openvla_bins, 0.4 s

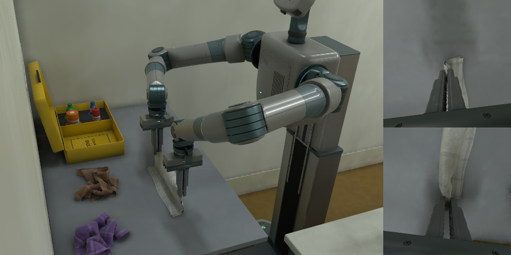R -142 96 1744, -4 87 50, -93 15 -34, 9. L -35 233 1515, -4 87 49, -93 15 -34, 4. Base. Camera 1045, 4 -87 -49

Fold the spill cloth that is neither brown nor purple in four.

152 146 150 128 128 128 13 152 147 149 128 128 128 7 128 128 128
